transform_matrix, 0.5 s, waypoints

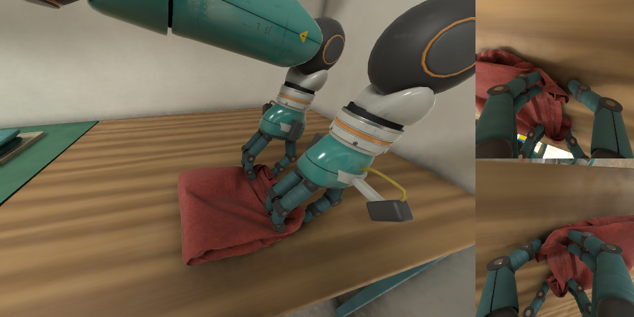R 364 -62 24, -3 27 -96, -37 89 26, 41, tips 0 -30 145, 12 29 147, -12 29 147. L 474 -14 24, -10 25 -96, 36 -90 -26, 42, tips 0 30 145, 12 -29 147, -12 -29 146. Base. Head 7 36. Camera 195 10 255, 81 10 -58, 12 -99 0
right matrix: -0.929 -0.368 -0.034 0.364 -0.363 0.893 0.266 -0.062 -0.067 0.260 -0.963 0.024; gripper: 0.041; thumb: 0.000 -0.030 0.145; index: 0.012 0.029 0.147; middle: -0.012 0.029 0.147
left matrix: 0.929 0.358 -0.095 0.474 0.370 -0.896 0.246 -0.014 0.003 -0.264 -0.965 0.024; gripper: 0.042; thumb: 0.000 0.030 0.145; index: 0.012 -0.029 0.147; middle: -0.012 -0.029 0.146
base: 0.000 0.000 0.000
head: 0.119 0.621

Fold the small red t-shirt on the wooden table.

right matrix: -0.929 -0.367 -0.037 0.363 -0.363 0.893 0.267 -0.062 -0.065 0.261 -0.963 0.016; gripper: 0.043; thumb: 0.000 -0.031 0.146; index: 0.012 0.028 0.147
left matrix: 0.929 0.358 -0.096 0.475 0.371 -0.896 0.245 -0.014 0.002 -0.263 -0.965 0.018; gripper: 0.043; thumb: 0.000 0.032 0.146
head: 0.117 0.621
